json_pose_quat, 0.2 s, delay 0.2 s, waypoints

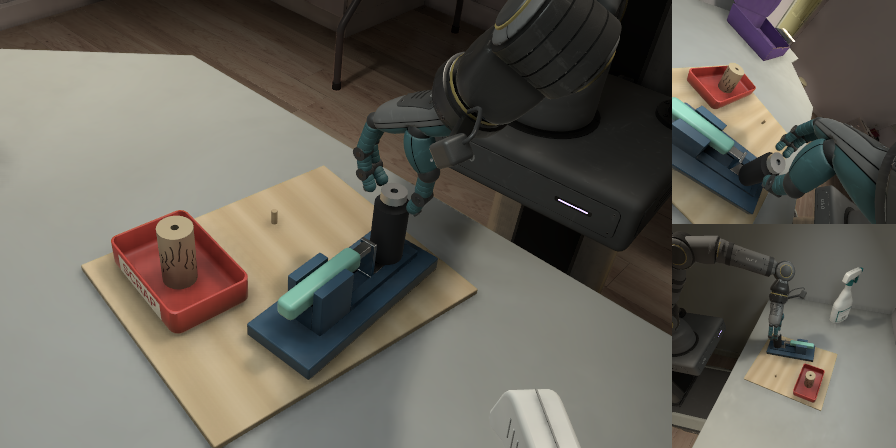R 479 42 868, -1 0 -100, -14 -99 1, 34, tips 12 16 104, 20 63 105, 5 63 105. Camera 918 315 1259, -61 -46 -65, -64 76 6
{"arm": {"position": [0.479, 0.042, 0.868], "rotation": [0.002, 0.998, -0.068, -0.007], "gripper": 0.034, "thumb": [0.012, 0.016, 0.104], "index": [0.020, 0.063, 0.105], "middle": [0.005, 0.063, 0.105]}}

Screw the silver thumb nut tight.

{"arm": {"rotation": [0.004, 0.934, 0.357, -0.005], "gripper": 0.035, "thumb": [0.012, 0.015, 0.104]}}
